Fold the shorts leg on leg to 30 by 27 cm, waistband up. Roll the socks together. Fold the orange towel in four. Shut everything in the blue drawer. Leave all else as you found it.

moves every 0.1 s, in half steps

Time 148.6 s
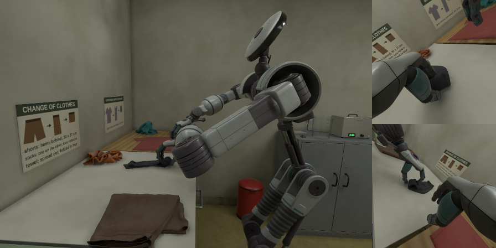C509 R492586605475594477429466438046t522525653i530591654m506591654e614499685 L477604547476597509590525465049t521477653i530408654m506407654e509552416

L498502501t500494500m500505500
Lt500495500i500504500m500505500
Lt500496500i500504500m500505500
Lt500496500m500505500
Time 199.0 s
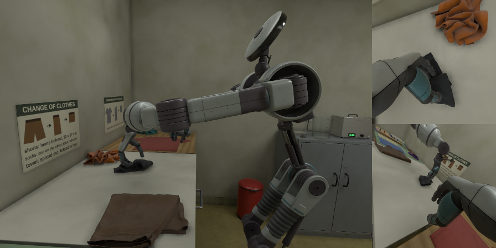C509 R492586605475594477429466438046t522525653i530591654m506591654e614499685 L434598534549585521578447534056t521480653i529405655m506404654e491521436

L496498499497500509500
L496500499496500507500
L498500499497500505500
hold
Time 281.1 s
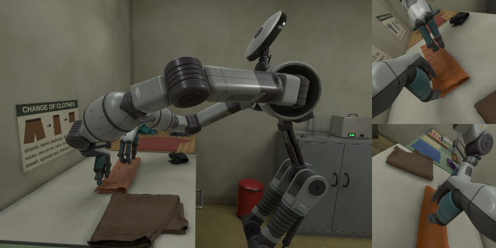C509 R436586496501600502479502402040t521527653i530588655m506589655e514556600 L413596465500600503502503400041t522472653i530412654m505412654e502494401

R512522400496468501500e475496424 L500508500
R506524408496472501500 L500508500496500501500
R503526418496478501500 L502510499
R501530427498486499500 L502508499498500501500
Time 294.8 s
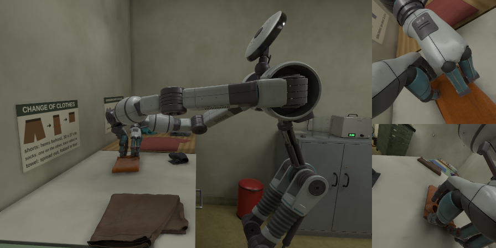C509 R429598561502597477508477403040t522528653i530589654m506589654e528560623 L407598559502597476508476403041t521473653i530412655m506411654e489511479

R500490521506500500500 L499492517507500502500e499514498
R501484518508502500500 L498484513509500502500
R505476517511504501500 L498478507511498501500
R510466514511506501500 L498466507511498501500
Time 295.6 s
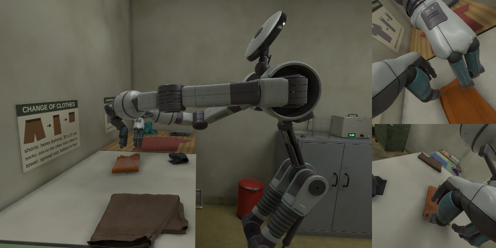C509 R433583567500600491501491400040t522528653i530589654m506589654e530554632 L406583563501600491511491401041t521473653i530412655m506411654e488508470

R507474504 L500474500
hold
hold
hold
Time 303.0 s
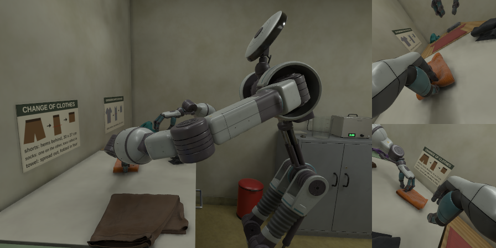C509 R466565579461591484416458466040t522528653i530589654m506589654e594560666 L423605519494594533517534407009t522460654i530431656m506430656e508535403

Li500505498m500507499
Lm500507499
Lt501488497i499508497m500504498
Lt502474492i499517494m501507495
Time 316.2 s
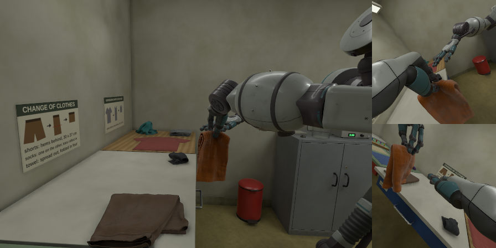C509 R551565526461591485415458467035t580623594i537673624m506683632e680560611 L534541464496591542510542410002t521458654i531436655m506436655e600505326

Rt496502500i499484510m500494504
Rt502497503i497455516m500465516
Rt505494504i496442509m501435514
Rt505494503i497450498m501433499
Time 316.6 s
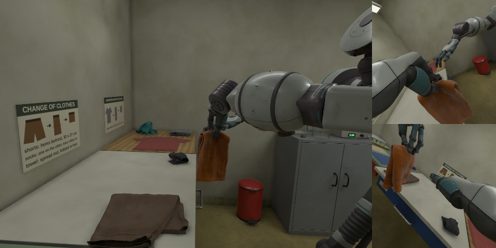C509 R551566526461591485415458467000t579623595i534631639m507649647e680560611 L534541464496591542510542410002t521458654i531436655m506436655e600505326

Rt505495502i499470490m500457491
hold
Rt502499501m500495497
hold
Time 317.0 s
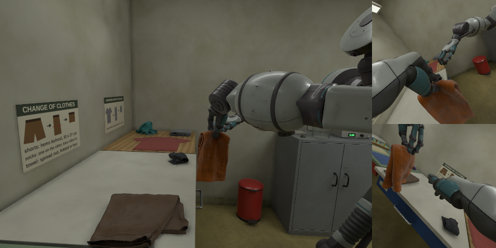C509 R551566526461591485415458467000t584618597i533601629m507606638e680560611 L534541464496591542510542410002t521458654i531436655m506436655e600505326

Rt500500501
Re499492504
Re497468518
Re496448528
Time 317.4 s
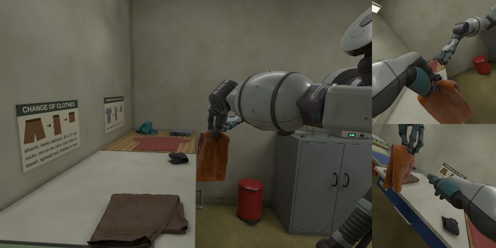C509 R551566525461591485415458467000t584618598i533601629m507605637e680558612 L534541464496591542510542410002t521458654i531436655m506436655e600505326

Re495438533
Re494440529
Re495444526
Re494446523
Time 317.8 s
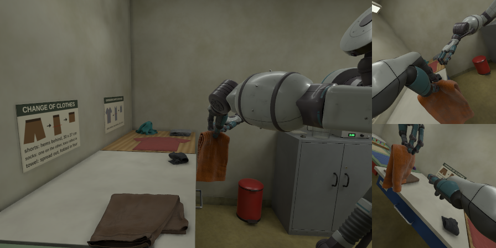C509 R551566525461591485415458467000t584618598i533601629m507605637e679546618 L534541464496591542510542410002t521458654i531436655m506436655e600505326

Re494448521
R500502500e494456516
R500518492498504507500e503494503
R501538481496508514500
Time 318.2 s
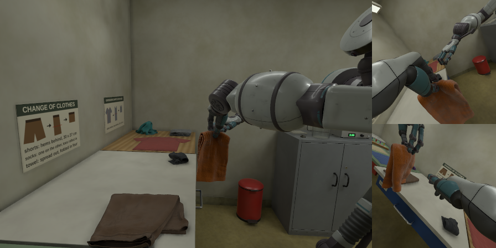C509 R551566525461591485415458467000t584618598i533601629m507605637e678539621 L534541464496591542510542410002t521458654i531436655m506436655e600505326

R502560470495510518500
R500568466494512523500
R499576463493514525500
R500582458493516527500e556654408
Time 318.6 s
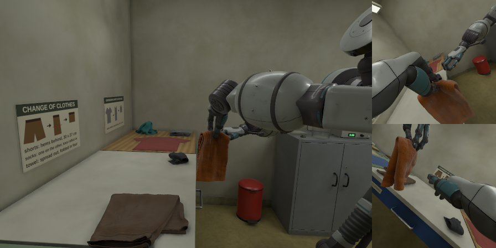C509 R551579519446583485421444477000t584618598i533601629m507605637e684559612 L534541464496591542510542410002t521458654i531436655m506436655e600505326

R498586459494518529500e560644399
R498590459495518531500e560628394
R496588459495516531500e557614391
R496588457496516528500e554606386
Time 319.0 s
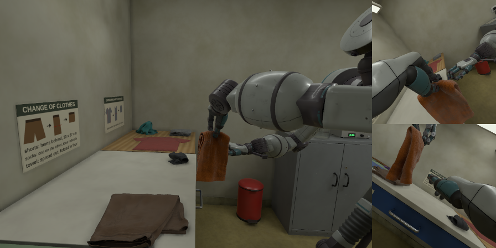C509 R550595511429570488431428488000t584618598i533601629m507605637e695585592 L534541464496591542510542410002t521458654i531436655m506436655e600505326

R492584461497514526500e547594384
R491578463499514523500e540582384
R490574465501512523500e541576371
R486572469501512523500e523560389
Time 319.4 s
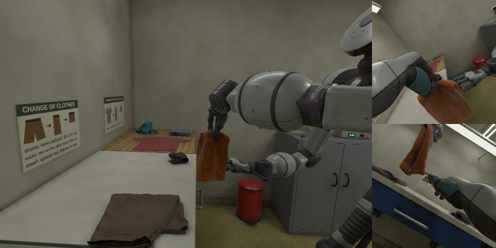C509 R547611503418557494444418496000t584618598i533601629m507605637e704602569 L534541464496591542510542410002t521458654i531436655m506436655e600505326

R485574469500512521500e491534434
R483572470500512521500e463518467
R479570471500512521500e453516468
R480572468500512521500
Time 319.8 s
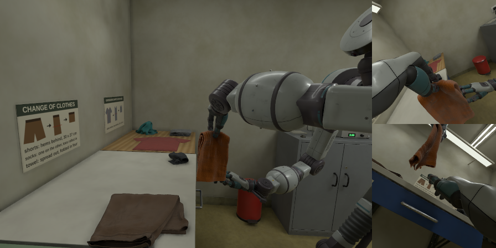C509 R544625497410544500456410500000t584618598i533601629m507605637e700608558 L534541464496591542510542410002t521458654i531436655m506436655e600505326

R481564470501510518500
R484550475500508515500
R490528488500506508500
R497510497
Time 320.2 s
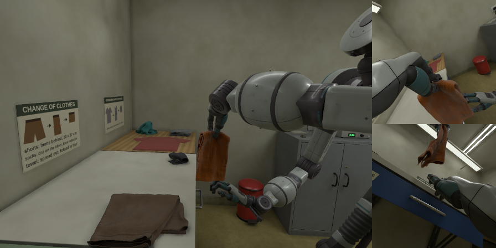C509 R541635492406534506466406502000t584618598i533601629m507605637e692611550 L533541463496591542510542410002t521458654i531436655m506436655e600505326

hold
hold
hold
hold
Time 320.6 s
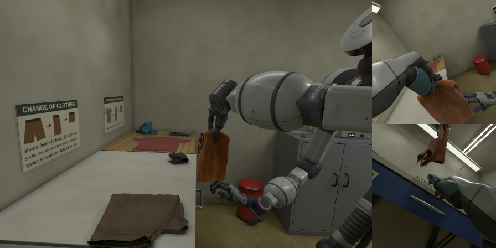C509 R541635493406534506466406502000t584618598i533601629m507605637e692611550 L534541464496591542510542410002t521458654i531436655m506436655e600505326

hold
R499502502
hold
hold
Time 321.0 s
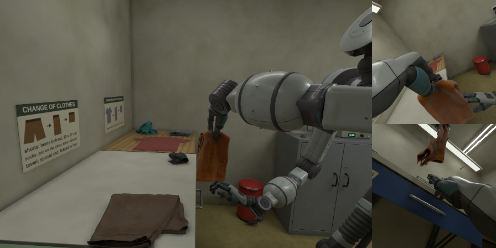C509 R541635493406534506466406502000t584618598i533601629m507605637e691611550 L534541464496591542510542410002t521458654i531436655m506436655e600505326

hold
hold
hold
hold
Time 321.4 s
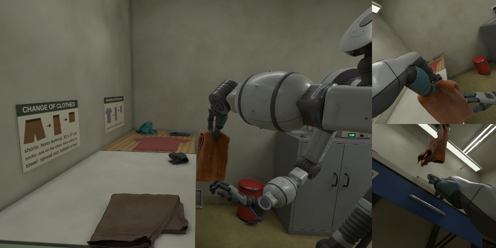C509 R540635493406534506466406502000t584618598i533601629m507605637e691611550 L534541464496591542510542410002t521458654i531436655m506436655e600505326

hold
hold
hold
hold
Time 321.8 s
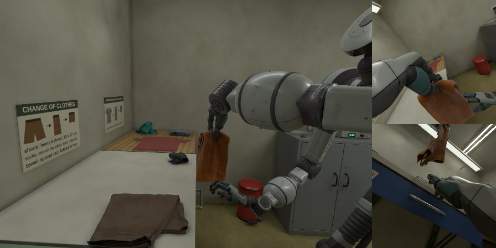C509 R541635493406534506466406502000t584618598i533601629m507605637e691611550 L534541464496591542510542410002t521458654i531436655m506436655e600505326

hold
hold
hold
hold
hold
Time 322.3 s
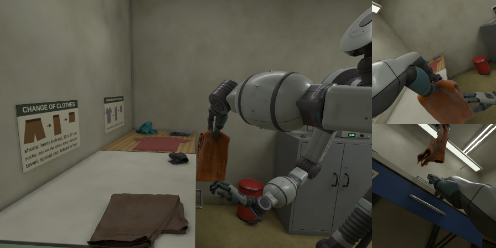C509 R541635493406534506466406502000t584618598i533601629m507605637e692611550 L534541464496591542510542410002t521458654i531436655m506436655e600505326

R498500499
R490500495499502496500
R480500489500504494500
R470500484500506492500
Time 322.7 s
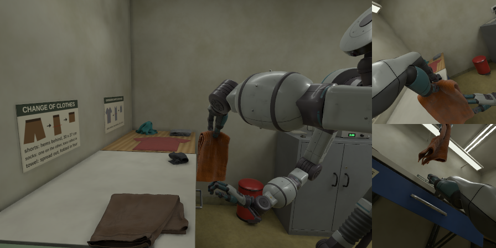C509 R538635492407537508463407503000t584618598i533601629m507605637e691611548 L534541464496591542510542410002t521458654i531436655m506436655e600505326

R464502484499508490500
R462504484498510488500
R462508484498508488500
R462512486
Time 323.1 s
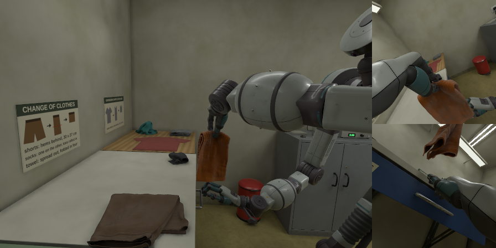C509 R530637489411544512457410506000t584618598i533601629m507605637e687614539 L534541464496591542510542410002t521458654i531436655m506436655e600505326

R466516489499502498500
R469518495
R475518495
R484512496
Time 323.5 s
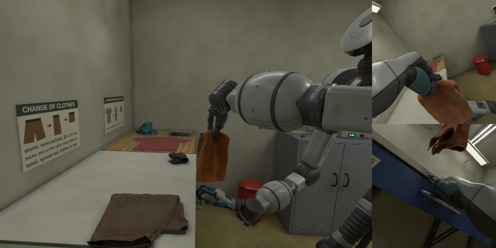C509 R524640488411544513457410506000t584618598i533601629m507605637e681614535 L533541464496591542510542410002t521458654i531436655m506436655e600505326

hold
hold
hold
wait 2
R500504500
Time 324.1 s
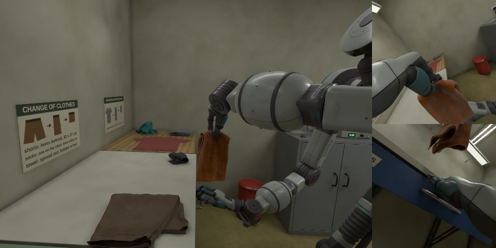C509 R524641487411544513457410506000t584618598i533601629m507605637e680614535 L534541464496591542510542410002t521458654i531436655m506436655e600505326

R500510500
R500512500
R501512502
R501512502
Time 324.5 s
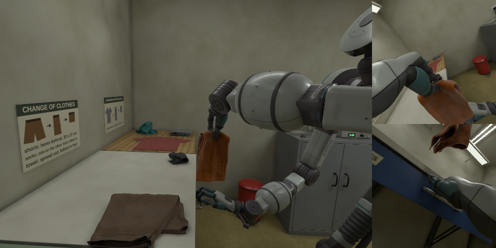C509 R524643487411544513457410506000t584618598i533601629m507605637e679614535 L534541464496591542510542410002t521458654i531436655m506436655e600505326

R501512502
R500514500
R500516500i500498500
R500516500
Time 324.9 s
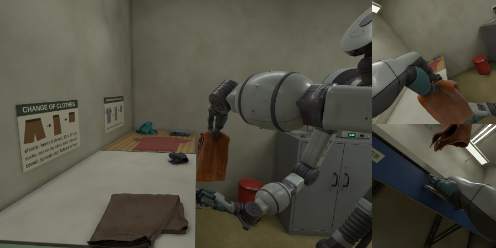C509 R524645488411544513457410507000t584618598i534603630m507605637e678613535 L534541464496591542510542410002t521458654i531436655m506436655e600505326

R502516499i499496500
R504514499
R504514499500500500500i499497500
R504512499
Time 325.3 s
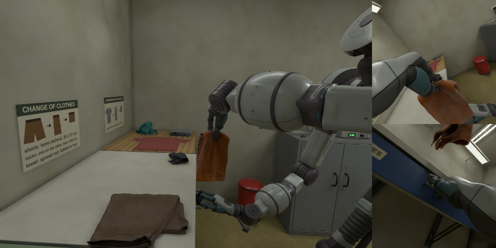C509 R524648488411544513456410507000t584618598i533601630m507605637e677613534 L534541464496591542510542410002t521458654i531436655m506436655e600505326

R502512499
R502512499i500498499
hold
R500500500t500499500
